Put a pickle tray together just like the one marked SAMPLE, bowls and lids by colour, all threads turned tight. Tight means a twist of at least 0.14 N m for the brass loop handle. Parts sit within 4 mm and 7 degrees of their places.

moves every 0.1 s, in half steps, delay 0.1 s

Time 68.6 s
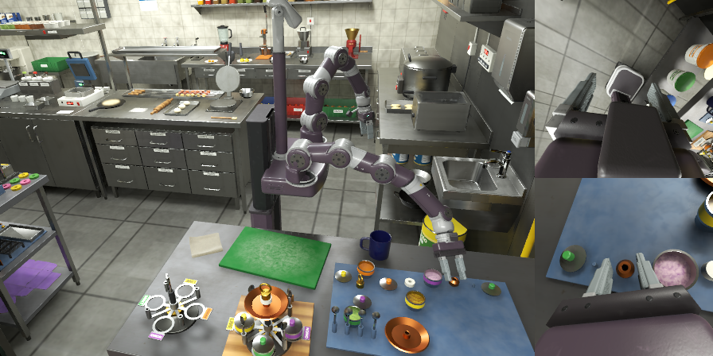C530 R655754493507568427400500490043e598673554 L621707707515598485511483402094e573598691

R498508501
R498506501
hold
R498502499
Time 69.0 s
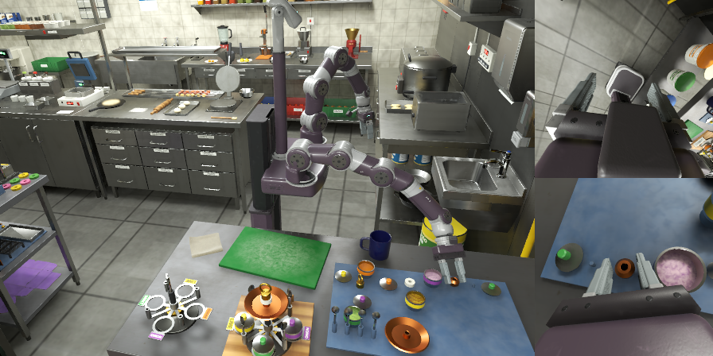C530 R655756493507568427400500490043e598675555 L621707708515598485511483402094e573598691

R498500499500500500460
R498498501500500500460
R498496501500500500467
hold
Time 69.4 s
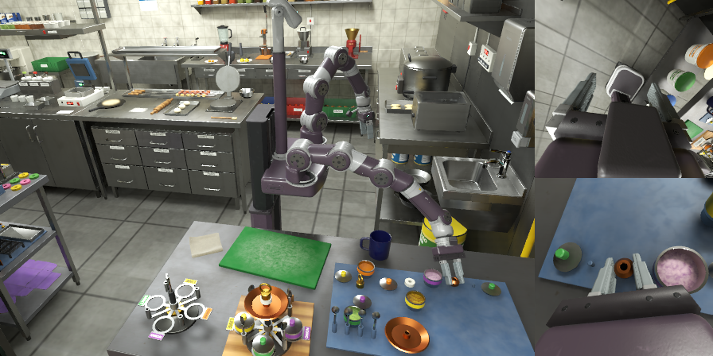C530 R655756493507568427400500490032e598676554 L621707708515598485511483402094e573598691

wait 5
R496496501
hold
hold
hold
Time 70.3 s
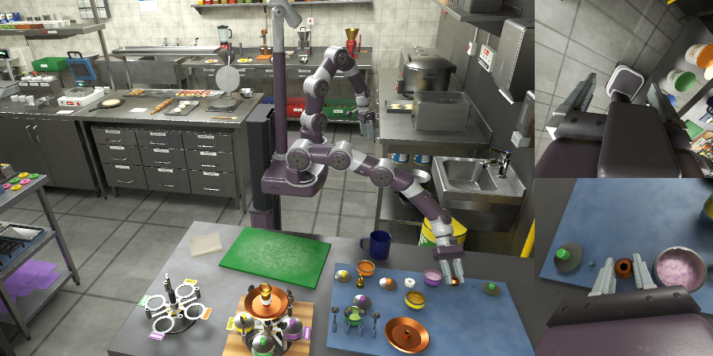C530 R655756493507568427400500490032e598675554 L621707708515598485511483402094e573598691

R498486501
R498472501
R496456501
R492444500
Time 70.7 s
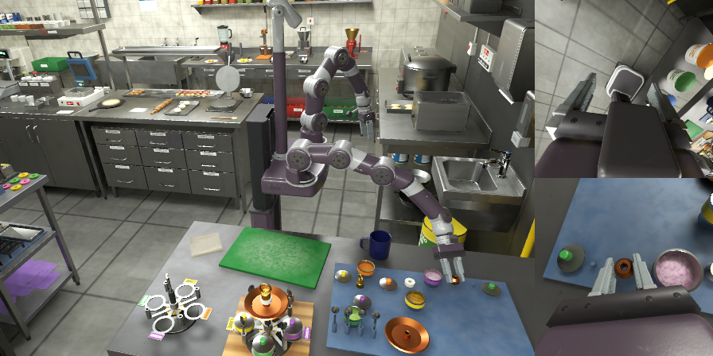C530 R655753493507568427401500490032e598670554 L621707707515598485511483402094e573598691

R468440497502504499500
R438444494502510499500
R411452489500514500500
R394462486501516502500
